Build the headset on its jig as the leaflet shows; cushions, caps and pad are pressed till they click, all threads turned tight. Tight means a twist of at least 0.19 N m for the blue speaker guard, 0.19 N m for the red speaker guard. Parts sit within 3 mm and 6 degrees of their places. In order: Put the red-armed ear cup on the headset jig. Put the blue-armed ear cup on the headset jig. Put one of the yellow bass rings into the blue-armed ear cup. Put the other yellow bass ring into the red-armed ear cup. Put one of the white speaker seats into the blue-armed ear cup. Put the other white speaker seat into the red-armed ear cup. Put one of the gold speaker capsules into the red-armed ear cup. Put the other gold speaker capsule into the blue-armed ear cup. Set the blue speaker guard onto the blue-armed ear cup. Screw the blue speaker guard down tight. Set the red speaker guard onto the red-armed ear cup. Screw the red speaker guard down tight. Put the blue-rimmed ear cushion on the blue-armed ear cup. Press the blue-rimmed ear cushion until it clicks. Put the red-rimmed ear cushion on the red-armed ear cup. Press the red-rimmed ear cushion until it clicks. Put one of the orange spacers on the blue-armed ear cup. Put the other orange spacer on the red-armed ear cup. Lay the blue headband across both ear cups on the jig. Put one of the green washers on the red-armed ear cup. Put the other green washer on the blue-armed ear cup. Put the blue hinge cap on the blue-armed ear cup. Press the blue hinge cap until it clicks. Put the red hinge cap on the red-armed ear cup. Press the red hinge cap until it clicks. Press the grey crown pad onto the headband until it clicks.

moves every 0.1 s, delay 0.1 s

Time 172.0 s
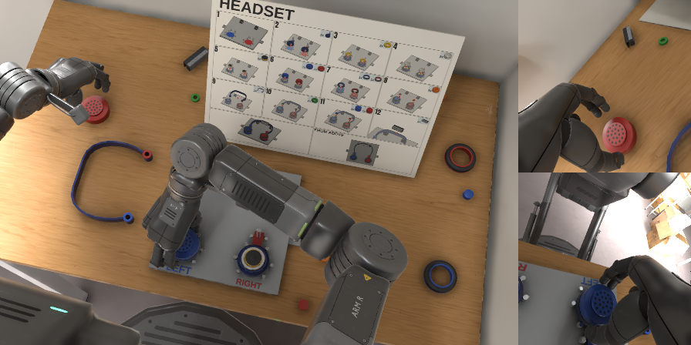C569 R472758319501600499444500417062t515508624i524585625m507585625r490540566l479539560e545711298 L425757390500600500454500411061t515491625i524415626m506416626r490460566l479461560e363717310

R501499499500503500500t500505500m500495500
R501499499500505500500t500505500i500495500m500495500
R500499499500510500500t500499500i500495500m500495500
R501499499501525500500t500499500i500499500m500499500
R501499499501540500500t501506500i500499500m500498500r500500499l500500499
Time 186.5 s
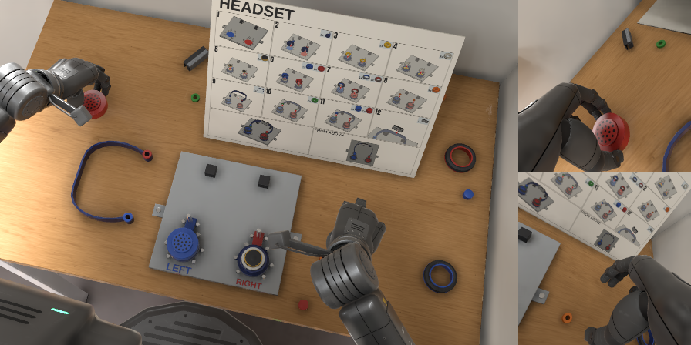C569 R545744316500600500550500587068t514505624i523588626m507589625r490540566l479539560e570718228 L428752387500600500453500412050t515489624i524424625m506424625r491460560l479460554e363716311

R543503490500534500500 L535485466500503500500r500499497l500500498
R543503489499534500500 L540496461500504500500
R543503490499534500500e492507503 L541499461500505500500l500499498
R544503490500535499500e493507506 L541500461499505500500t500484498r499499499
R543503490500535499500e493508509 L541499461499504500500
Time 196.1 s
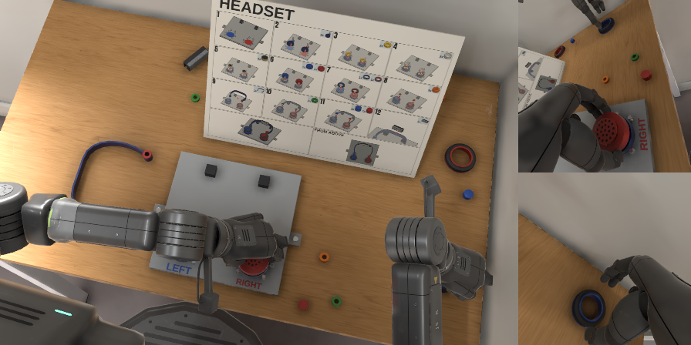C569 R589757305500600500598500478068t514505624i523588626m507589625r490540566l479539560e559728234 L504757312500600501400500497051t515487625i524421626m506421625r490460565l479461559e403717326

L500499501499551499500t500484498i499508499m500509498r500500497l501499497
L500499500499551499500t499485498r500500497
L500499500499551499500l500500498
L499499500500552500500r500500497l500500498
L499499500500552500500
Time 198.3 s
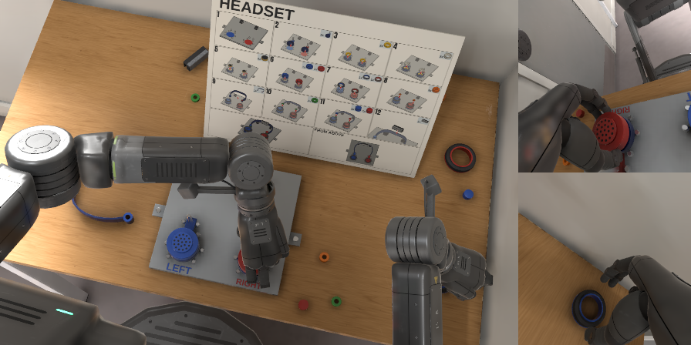C569 R589758305500600500598500478068t514505624i523588626m507589625r490540566l479539560e559728234 L504757312501600499478501598053t515488625i524421626m506421626r490457556l478458551e424703334

L498499501500450500500t500501500m500498500
L499498500500448500500t500502500i500497500m500497500
L499499500500449500500t500503500i500495500m500496500r500500503l501502502
L500499499500450499500r500502506l500501502
L500499499500449499500i499498500r500504505l500501504
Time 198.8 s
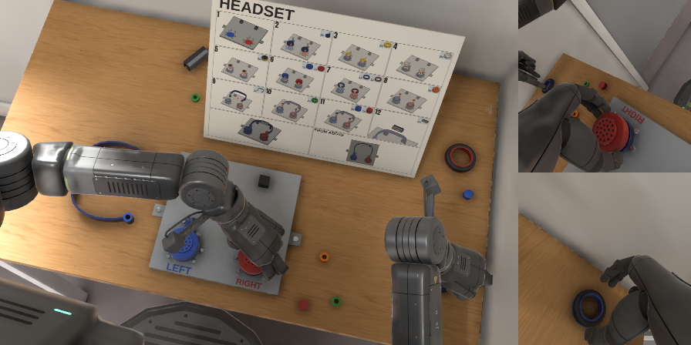C569 R589757305500600500598500478068t514505624i523588626m507589625r490540566l479539560e559728234 L504757312501600501408500540061t514492624i524416626m506416626r490457558l478459552e406709333

L500499500500448500500t501500500r500502505l500501503
L499500501500448500500r500499503l501503504
L499500501500447500500r500499503l501502503
L499499501501447500500r500500502l501501503
L500499501501449501500
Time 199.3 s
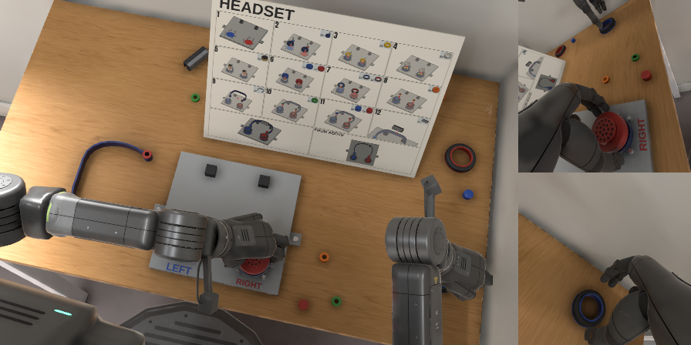C569 R589757305500600500598500478068t514505624i523588626m507589625r490540566l479539560e559728234 L504757312501600501408501461062t515492624i523415626m506415626r490459564l479462557e406725317

L499499500501465501500r500501501
L499500500500484501500r500501501l500500501
hold
Ll500499501
L499500501
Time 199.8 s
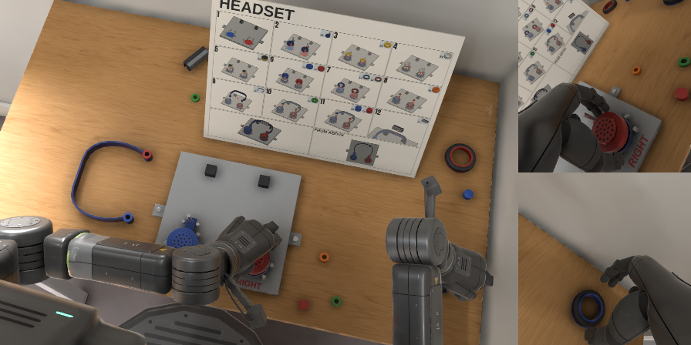C569 R589757305500600500598500478068t514505624i523588626m507589625r490540566l479539560e559728234 L504757312500600501431501427062t515492624i523415626m506415626r490460566l479462559e412730310

hold
hold
L499500501
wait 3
L499500501500502500500t500495500i500504500m500505500
L499499501500503500500
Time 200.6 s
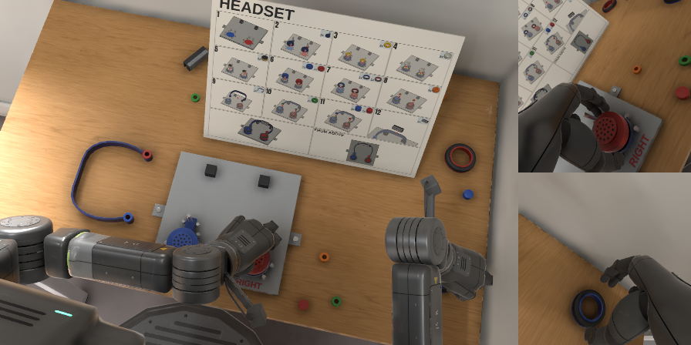C569 R589757305500600500598500478068t514505624i523588626m507589625r490540566l479539560e559728234 L504757312500600501430500428060t515491624i523416626m506416626r490460566l479461559e412730310

L499499501500505500500i500504500m500505500
L500499500500509500500t500496500i500504500m500505500
L500500500500524500500t500501500i500505500m500506500
L499500500500540500500i500500499m500501500e479477532
L498500501500549500500t500494500i500501500m500502499
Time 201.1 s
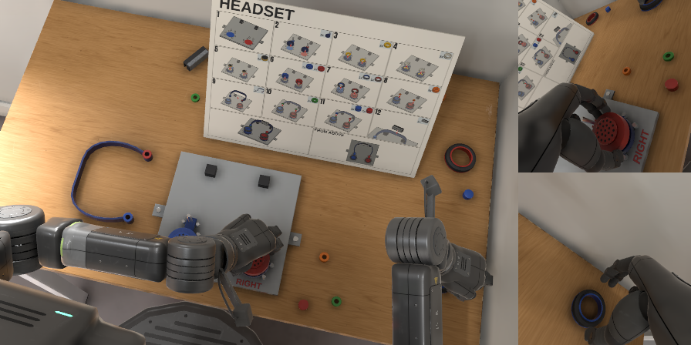C569 R589757305500600500598500478068t514505624i523588626m507589625r490540566l479539560e559728234 L504757312499600502411500455053t516490625i524421626m506422626r490460566l479461559e407725317

L498500500499551500500t500486499i500503500m500504499r500500497l500500497
L499499500499551499500t500483498i500506500m500507498
L500499500499551499500t500486498i499507499r500500497l501500497
L500499500499551500500t500485498i499509499m500509498r500500497l501499498
L500499500499550500500l501499498e524476515
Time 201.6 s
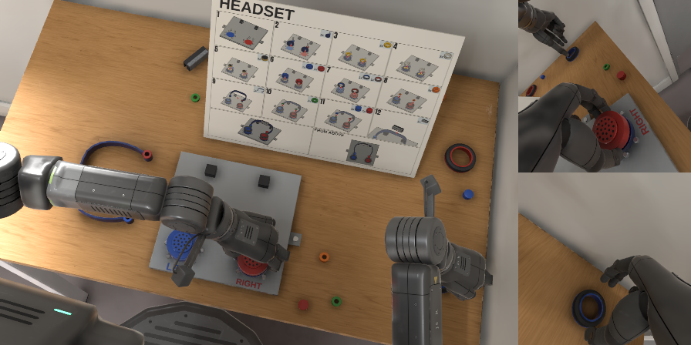C569 R589757305500600500598500478068t514505624i523588626m507589625r490540566l479539560e559728234 L504758312500600502409500541050t516486624i523421625m506422625r491460562l479460556e406707334

L499499500499551500500r500500497l500500498
L499499499499551500500t499485498r500500497l500500498
L499498499499551500500
L499498500499548499500r499499498l500499498
L499498500499531499500
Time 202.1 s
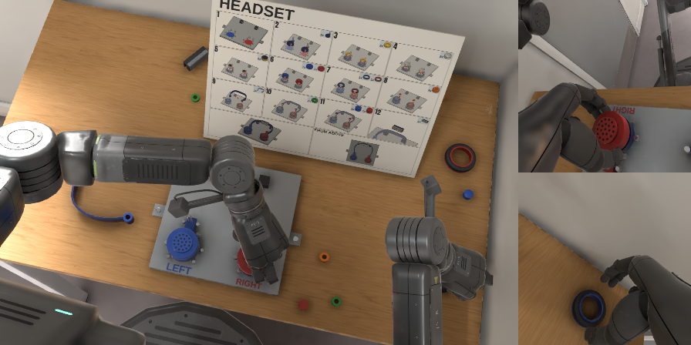C569 R589758305500600500598500478068t514505624i523588626m507589625r490540566l479539560e559728234 L504757312501600499472501596050t516486624i523421626m506422625r490460558l479460553e424701335

L499498500500513500500
Lr500499499l500499498
hold
hold
Lr500499499
hold
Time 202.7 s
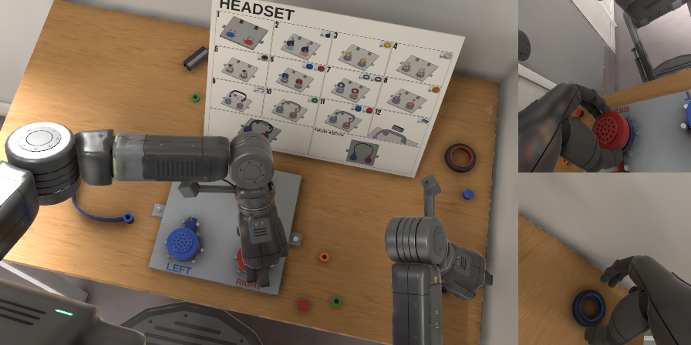C569 R589758305500600500598500478068t514505624i523588626m507589625r490540566l479539560e559728234 L504757312501600499483501599050t515487624i523421626m506422625r490458556l478458551e427700334

L498499499
hold
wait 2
Lt500492499i500504499m500504499
L499499499500495500500t501500500i500499500m500501500
L499499499500478500500t500501500m500499500
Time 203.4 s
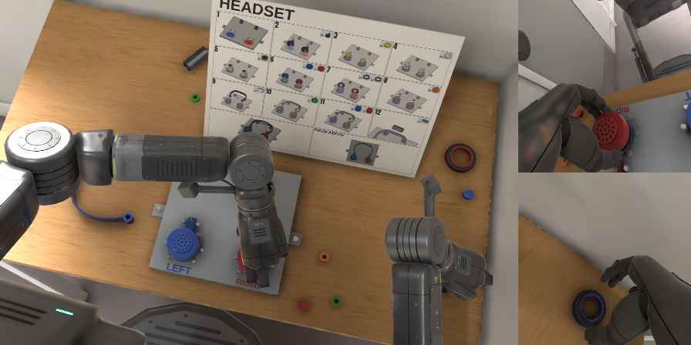C569 R589758305500600500598500478068t514505624i523588626m507589625r490540566l479539560e559728234 L504757312501600499478501597052t515488624i524421625m506422625r490458556l478458551e427700334

L499499500501460500500t500501500i500498500m500498500
L499499501500451499500t500501500i500498500m500498500e457508505
L499499500500448499500t500502500i500497500m500498500
L499499500500449499500t500503500i500496500m500495500r500501504l500501503
L500498499500451499500m501495500
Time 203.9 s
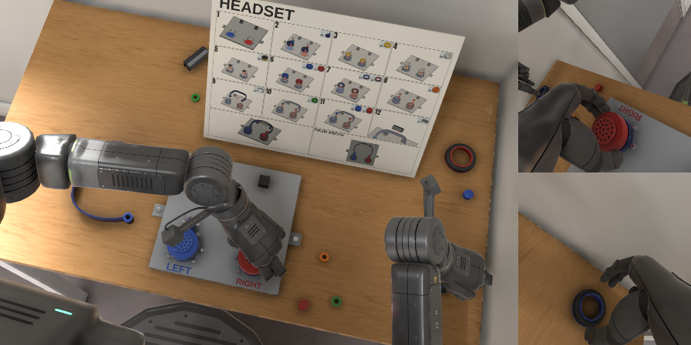C569 R589757305500600500598500478068t514505624i523588626m507589625r490540566l479539560e559728234 L504757312501600501412500548060t514491624i524416625m506416626r490459558l478459552e408704336

L500499499500452499500r500503504l501502506e482523484
L500499500500451499500t501500500m500499500r500501505l500501503
L500499501500450500500m500501500
L500499501500448500500r500499503l500500502
L500500501500447500500r500500502
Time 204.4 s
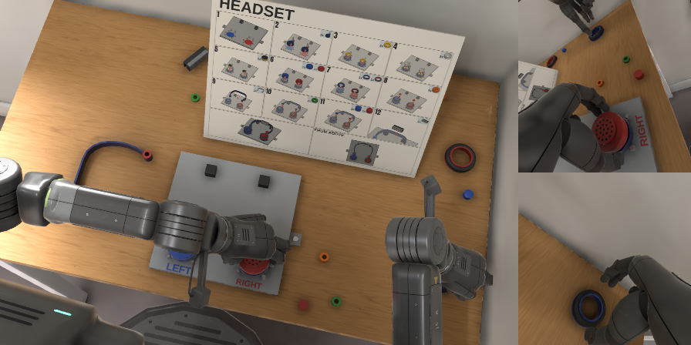C569 R589757305500600500598500478068t514505624i523588626m507589625r490540566l479539560e559728234 L504757312501600501404501473061t515491624i524415625m506415626r490460564l478460556e404719324

L499500501500447500500r500500502
L499499501501461500500l500500502
L499499500501481501500
hold
Ll501501501
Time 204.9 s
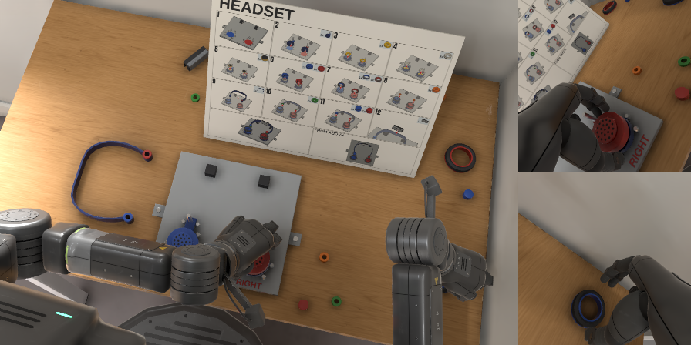C569 R589757305500600500598500478068t514505624i523588626m507589625r490540566l479539560e559728234 L504757312500600501431501428061t515491624i524415625m506415626r490460566l478460559e412728312

hold
L499500501500500500500
Lt500499500i500501500m500501500
L499500501500501500500t500495500i500505500m500505500
L499500501500502500500
L499500501500504500500t500495500i500505500m500505500
L499500500500507500500t500496500i500505500m500505500
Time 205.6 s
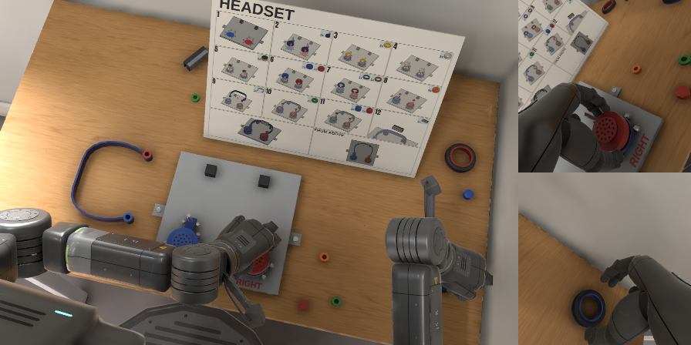C569 R589757305500600500598500478068t514505624i523588626m507589625r490540566l479539560e559728234 L504757312500600502429501430053t515488624i524419625m506419626r490460566l479461560e411728313

L499500500500520500500t500497500i500501500m500502500e489489517
L499500500500536500500t500491499i500503500m500503499r500499498l500499498
L499499501499547500500t500485498i499505499m500505498r500500497l500500497
L499499501499551500500t500485498i499506499m500506498l501500497
L500499501499551500500t500485498i499508499m500508498r500500497l501500497
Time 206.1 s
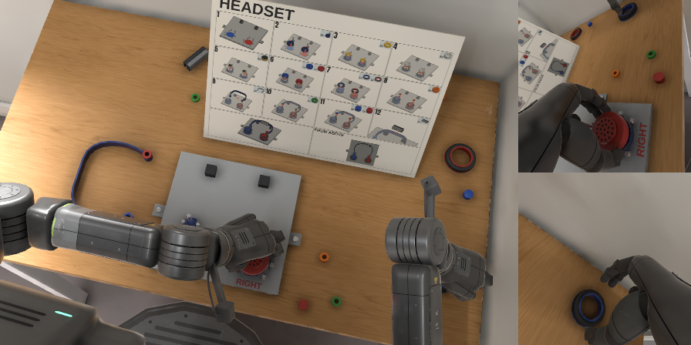C569 R589757305500600500598500478068t514505624i523588626m507589625r490540566l479539560e559728234 L504757312500600502403500475051t516486624i524421625m506420625r490460564l479461558e404717326

L500499500499551499500r500500497
L499499500499549499500m500508499l500500498
L499499501499549499500r500500497l500500498
L500499501500549500500
L500499500500550500500t499485498r500499497l500499498
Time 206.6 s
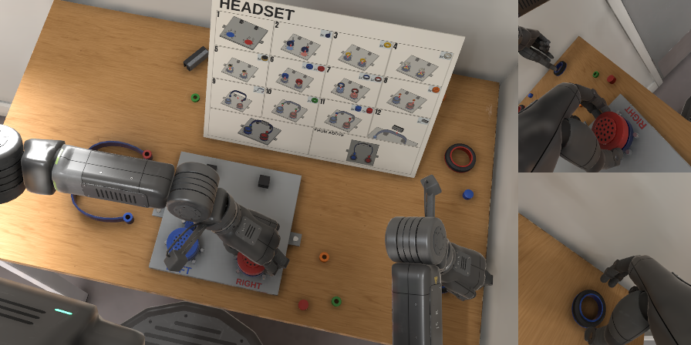C569 R589757305500600500598500478068t514505624i523588626m507589625r490540566l479539560e559728234 L504758312501600501424500565050t516486624i523421625m506421625r491460559l479461554e411701337

L499499500499551500500
L499499500499551500500
L500499499499539500500r499499499l500499499
L500499499500520500500
L499499499500506500500
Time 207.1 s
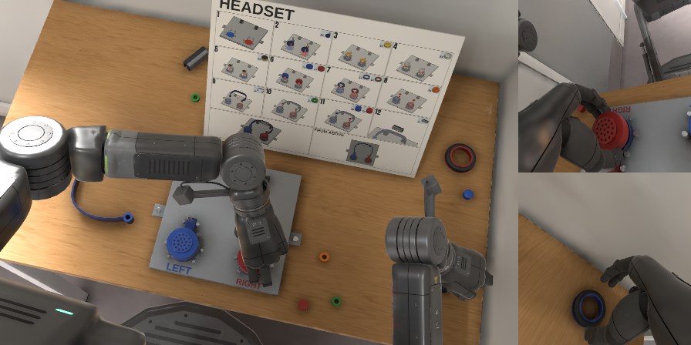C569 R590758305500600500598500478068t514505624i523588626m507589625r490540566l479539560e559728234 L504758312501600499483501598050t516486624i523421625m506421625r490459557l479459552e427699335

Li500507499r500499499l500499499
hold
hold
Lt500493500i500503500m500503500
L499499500500499500500t500501500i499500500m500499500r500501501l500501501
L499499500500486500500i499499500
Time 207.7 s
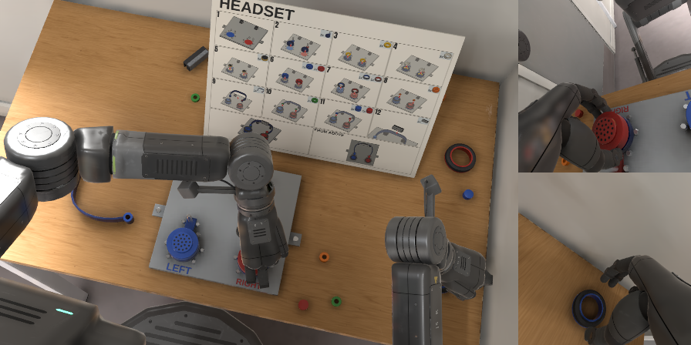C569 R589758305500600500598500478068t514505624i523588626m507589625r490540566l479539560e559728234 L504757312501600499483501599051t515487624i524421625m506420626r490458556l478458551e427698335

L499499500500466500500t500501500i500498500m500498500
L499499500500453500500t500501500i500497500m500498500e459506506
L499499500500449500500t500503500i500496500m500497500
L499499499500450499500t500504500i500496500m500496500e464514496
L499499499500450499500t500503500e469523488
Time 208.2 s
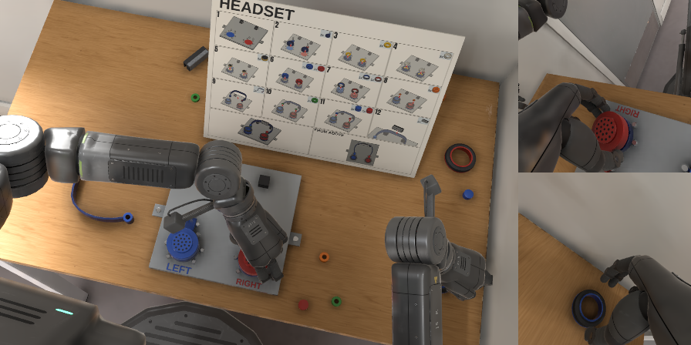C569 R589757305500600500598500478068t514505624i523588626m507589625r490540566l479539560e559728234 L504758312500600501427500568058t515490624i524417625m506417626r490459557l478459552e410702337

L500499500500450499500i500499500r500500503l500500502
L500499500500450500500r500501503l500500503
L500499500500449500500l500501503
L499499501500447500500r500500505l500500503
L499500501501447500500r500500505e515534466
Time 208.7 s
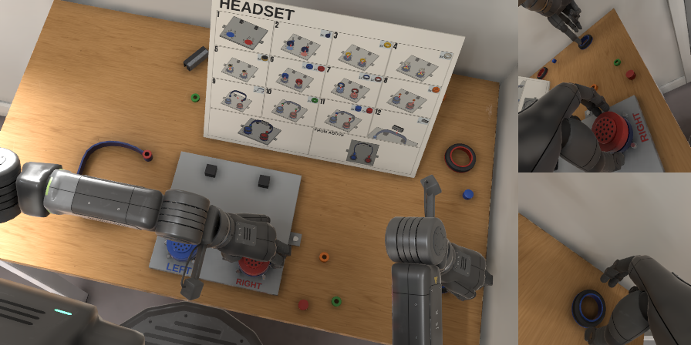C569 R589757305500600500598500478068t514505624i523588626m507589625r490540566l479539560e559728234 L504757312500600501403501478062t515492624i524415625m506415626r490460561l478460555e404718325

L500500501501447500500l501502503
L500499501501456500500t500499500r500500503l501501503
L499499501500476501500l501501503
L498500501500492501500
hold
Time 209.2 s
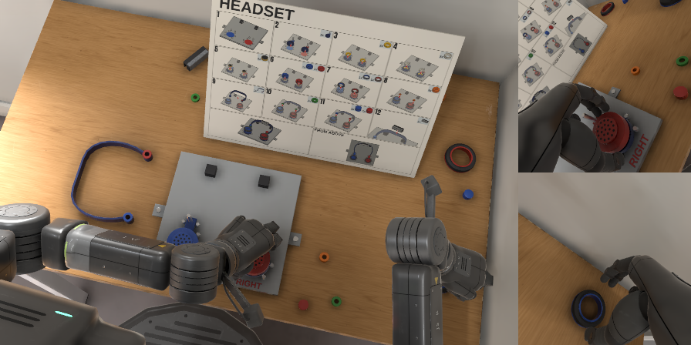C569 R590758305500600500598500478068t514505624i523588626m507589625r490540566l479539560e559728234 L504757312500600501431501428062t515491624i524415625m506414626r490460566l479461559e412728313

hold
hold
hold
L500500500500502500500t500495500i500505500m500505500
L500500500500504500500
L500500500500505500500t500495500i500505500m500505500
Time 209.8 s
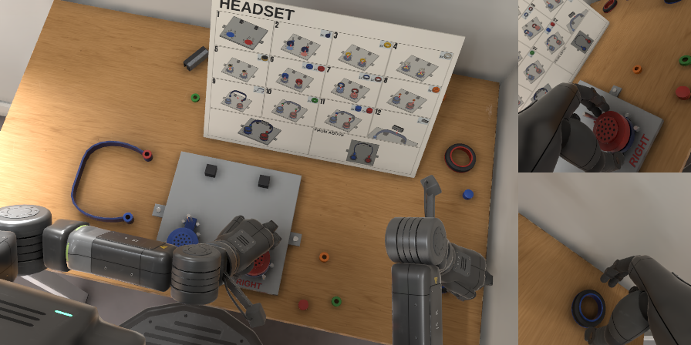C569 R589757305500600500598500478068t514505624i523588626m507589625r490540566l479539560e559728234 L504757312500600501430501428057t515489624i524417625m506417626r490460566l479461560e411727314

L499499500500509500500t500496500i500505500m500506500
L499499500500524500500t500501500i501500500m500506500e487485520
L499500500500540500500t500497500i500501500m500502499
L499500500500549500500t500490499i499503500m500502499r500500498l500500498
L499500500499550500500t500484498i499506499m500505498r500500497
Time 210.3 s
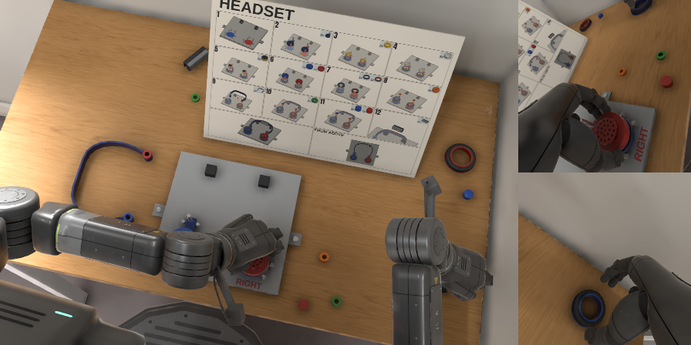C569 R589757305500600500598500478068t514505624i523588626m507589625r490540566l479539560e559728234 L504758312500600502404500471052t516487625i524420625m506421625r490460566l479461560e405719324

L499499500499550500500i499506499l501500497
L499499501499549500500t500485498i500508499m500508498r500500497l501499497
L499499501499548500500r500500497
L500499501499547500500r500500497l500500498
L500499500499547500500r500500497l500500498
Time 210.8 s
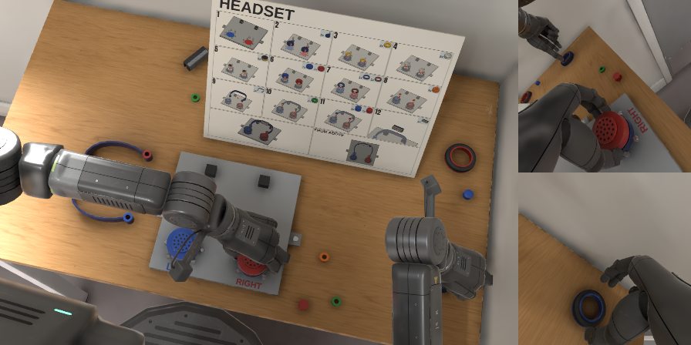C569 R589758305500600500598500478068t514505624i523588626m507589625r490540566l479539560e559728234 L504758312500600501415499553050t516486624i524421625m506421625r490460561l479460555e409701338

L499499499499550500500
L499499499499551500500t499485498r500499497l500499498
L499499499499551500500
L499498499499537500500r500499498l500499498
L500498499499517500500
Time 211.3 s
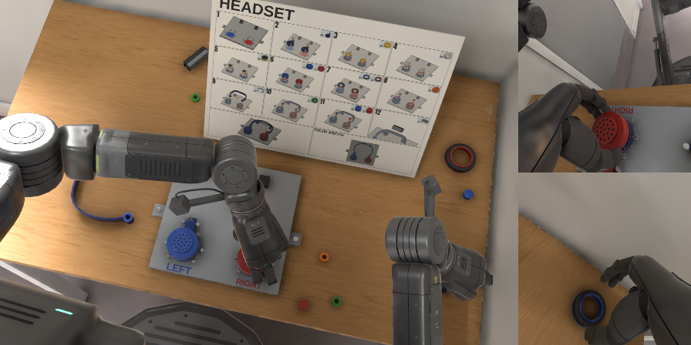C569 R590758305500600500598500478068t514505624i523588626m507589625r490540566l479539560e559728234 L504758312500600499480501598050t516486624i524421625m506421625r490459558l479459553e427698336

L499499500500505500500r499499498l500499498
hold
hold
L499499500500498500500t500486498m501507499r500499500
L499499500500494500500t500494500i499503500m500503500
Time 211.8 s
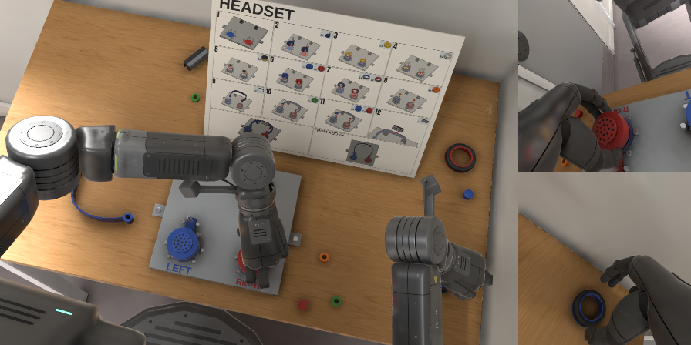C569 R589757305500600500598500478068t514505624i523588626m507589625r490540566l479539560e559728234 L504758312500600499484501599050t515486624i524421625m506421625r490458556l478458551e428697336

L499499500501478500500t500501500i500499500m499500500r500500501
L499499500501461500500i500499500m499499500r500501500
L498499500500452499500t501501500i500498500m500498500
L499499500500450499500t501502500i500498500m500498500
L499499499500450499500t501504500i500496500m500497500e465520492
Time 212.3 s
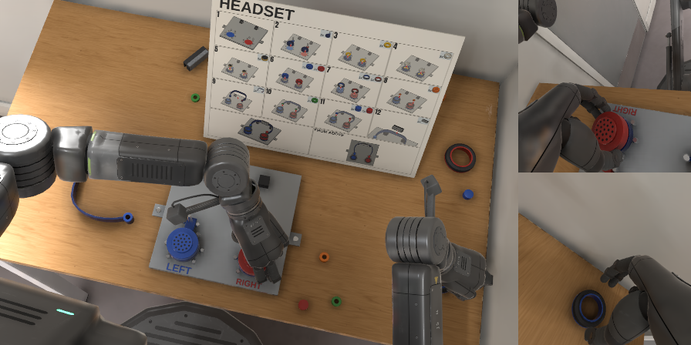C569 R589757305500600500598500478068t514505624i523588626m507589625r490540566l479539560e559728234 L504758312500600501428500570055t515488624i524419625m505418625r490459556l478458551e412701337

L500499499500450499500m501496500r500501502l501502503e471534480
L500499499500449499500t500502500i499497500m501497500r500501506l501502505
L499499500500448500500l500501504
L499499501500447500500l501502503
L499500501500447500500r500500502l500501504
